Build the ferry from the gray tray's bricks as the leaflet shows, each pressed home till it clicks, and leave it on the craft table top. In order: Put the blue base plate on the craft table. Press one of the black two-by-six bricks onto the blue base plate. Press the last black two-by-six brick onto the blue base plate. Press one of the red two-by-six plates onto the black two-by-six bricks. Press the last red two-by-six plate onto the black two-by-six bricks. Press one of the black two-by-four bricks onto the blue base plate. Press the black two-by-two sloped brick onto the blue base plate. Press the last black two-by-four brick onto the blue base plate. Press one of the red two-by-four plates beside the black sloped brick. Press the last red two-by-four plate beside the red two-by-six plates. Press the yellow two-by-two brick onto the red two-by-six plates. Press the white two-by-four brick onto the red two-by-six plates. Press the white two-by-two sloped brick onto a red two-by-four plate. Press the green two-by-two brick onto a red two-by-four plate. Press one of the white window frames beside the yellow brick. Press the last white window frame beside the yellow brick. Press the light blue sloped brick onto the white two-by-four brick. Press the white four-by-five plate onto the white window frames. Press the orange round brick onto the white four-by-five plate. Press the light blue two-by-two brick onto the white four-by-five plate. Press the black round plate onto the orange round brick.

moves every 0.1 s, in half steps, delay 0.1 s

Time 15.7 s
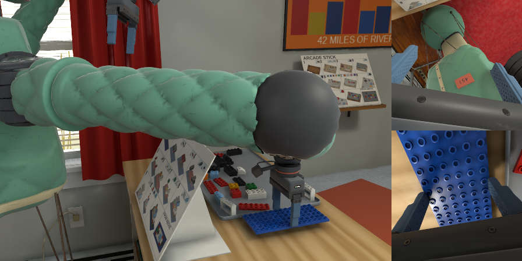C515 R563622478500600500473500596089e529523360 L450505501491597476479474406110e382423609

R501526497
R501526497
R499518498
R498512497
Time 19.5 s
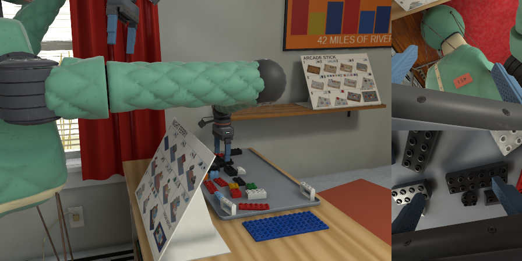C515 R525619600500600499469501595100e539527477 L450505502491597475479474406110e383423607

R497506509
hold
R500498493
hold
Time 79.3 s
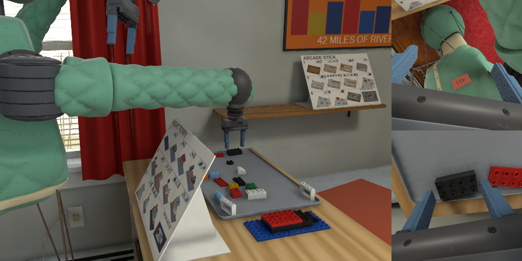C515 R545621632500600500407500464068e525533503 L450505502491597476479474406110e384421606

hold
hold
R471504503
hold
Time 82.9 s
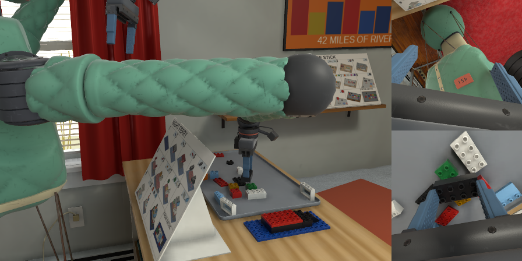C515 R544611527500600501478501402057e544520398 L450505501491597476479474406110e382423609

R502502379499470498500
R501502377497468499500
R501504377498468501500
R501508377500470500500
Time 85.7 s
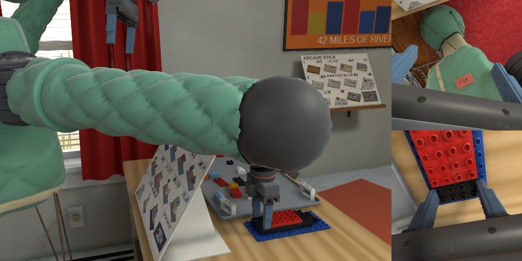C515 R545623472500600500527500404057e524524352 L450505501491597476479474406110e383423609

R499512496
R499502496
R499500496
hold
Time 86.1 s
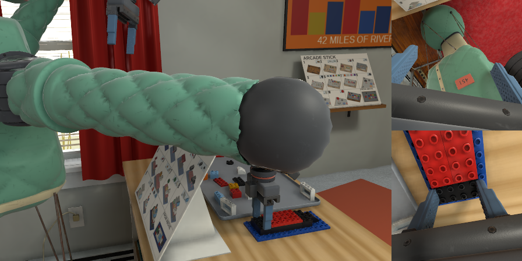C515 R545623472500600500527500404057e524525352 L451505501491597476479474406110e382424609

hold
R498500497
hold
hold
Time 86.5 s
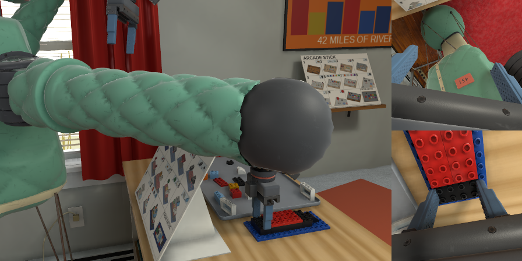C515 R545623472500600500527500404057e524525352 L450505501491597476479474406110e382423609

R501502497502500499510
R501502497502500499509
hold
hold
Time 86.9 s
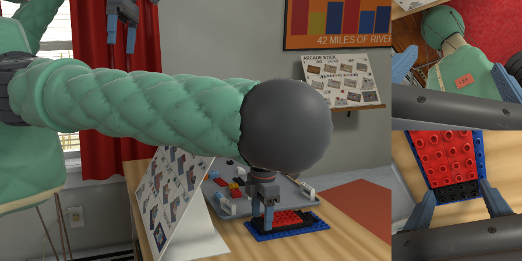C515 R545623472500600500527500404066e524525352 L450505501491597476479474406110e382423609

R499494496
R499480496
R498468508500498500500
R495466529500492500503
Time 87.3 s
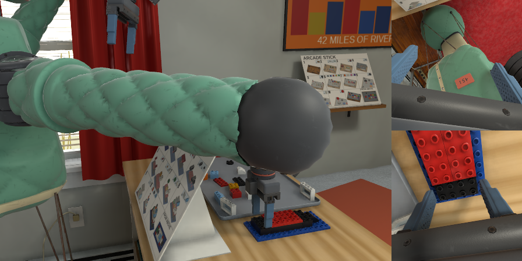C515 R545619473500600500527500404066e524524351 L450505501491597476479474406110e382423609

R490474561500484500500
R485488594500476500500e570488622
R482500615498470501500e579488649
R482502622500468500500e573488655
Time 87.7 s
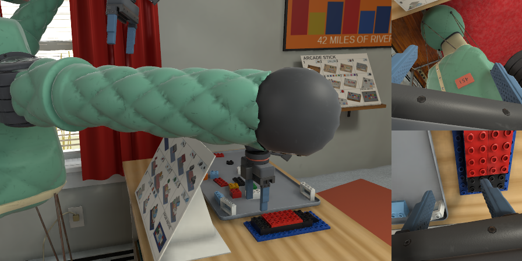C515 R542616491500600500542500409069e534521368 L450505501491597476479474406110e382424609

R482500619500468500500e563490655
R480500616500468500500e553500654
R480496616502468499500e544502655
R480494619502468499500e536502658
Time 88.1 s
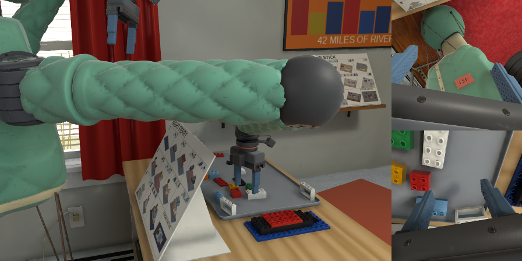C515 R539616517500600499563499422069e543520394 L450506501491597476479474406110e382424609

R482494619502470499500e529500658
R481502617500470500500e521510653
R482500619501470502500e513512652
R481502617503470501500e504516653 Le496534531
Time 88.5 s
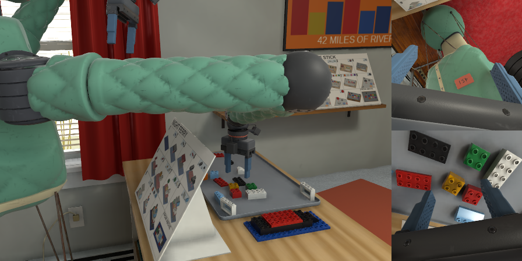C515 R535615543500600499578500438069e547519421 L450505501491597476479474406110e382423609

R482498619502468499500
R483498616502468499500
R481504617502468499500
R481504617502470499500
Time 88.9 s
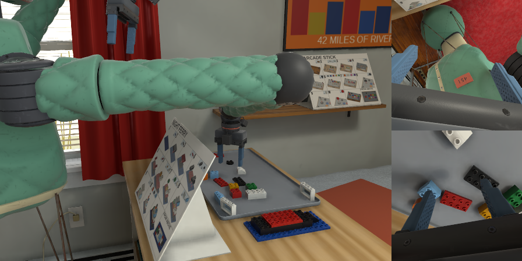C515 R531615569500600500591500458069e547521446 L450505501491597476479474406110e382423608

R481504620500470500500e469524657
R481504617502470499500
R481506620502468499500
R483508616502468499500
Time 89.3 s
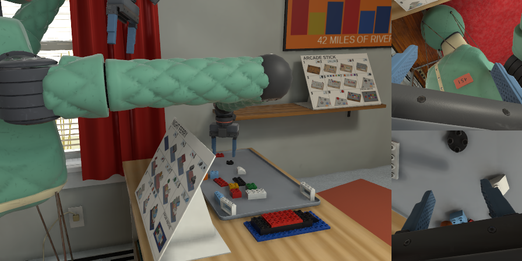C515 R527616596500600499598500480069e541523471 L450505502491597476479474406110e383422608

R482506612502470499500
R485506598502474499500
R488508580502478499500
R489510564502482499500
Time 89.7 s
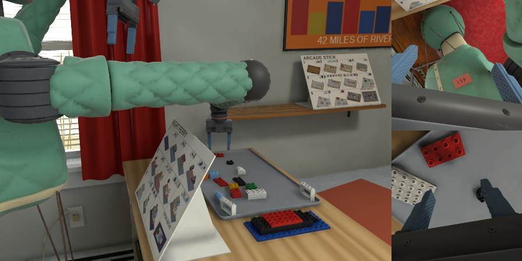C515 R524618618500600499600500500069e532527491 L450505502491597475479474406110e383422607

R494510545502486499500
R494514528502490499500
R499514513
hold
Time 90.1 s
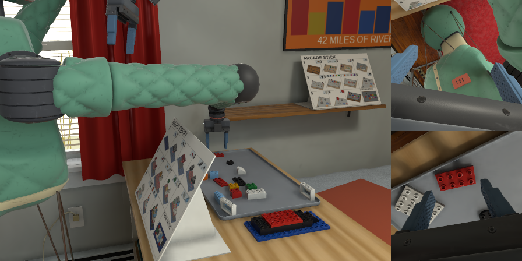C515 R523620626500600499600500507069e528530498 L450505501491597476479474406110e384421606

R502502499502500499500
hold
R500502500
R501512502
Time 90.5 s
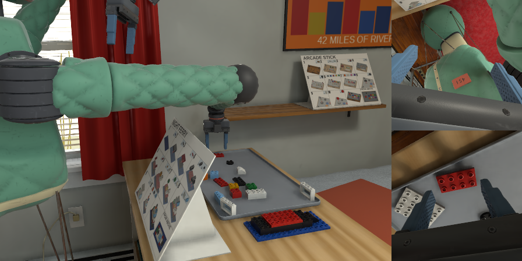C515 R523620626500600500600500508069e528530499 L450505501491597476479474406110e383422606

R501526502
R501532502
R500526500
R501516497
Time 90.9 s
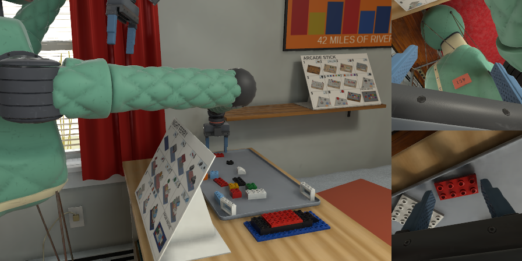C515 R523626627500600500600500507069e527533500 L450505502491597476479474406110e383422607

R499510496
R499504496501500502460
R499500496501500502460
R499500496502500499460
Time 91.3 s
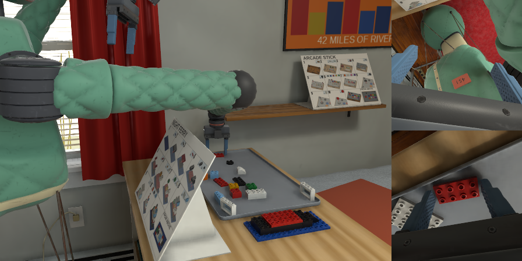C515 R523627627499600500600501507069e527534499 L450505501491597476479474406110e384421606

hold
R502502499
R502502499500500500460
R500502500500500500490
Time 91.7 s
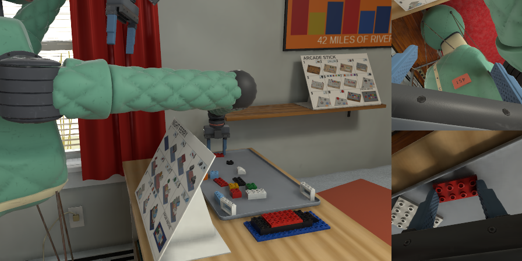C515 R523627626500600501600500507057e527534499 L450505501491597476479474406110e383422606

R500502500500500500490
R499494498500500500490
R501480497
R506470487500502500500
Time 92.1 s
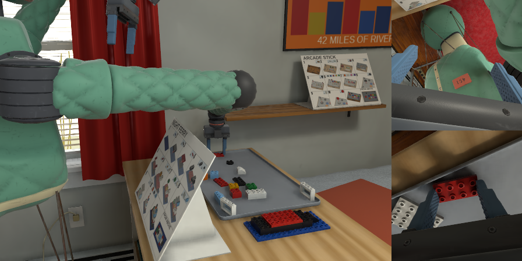C515 R523626627500600501600500507057e527534499 L450505501491597476479474406110e383422607

R511470466500508500500
R521476436500516500500e503502498
R534480406500524500500
R541484384500530500500
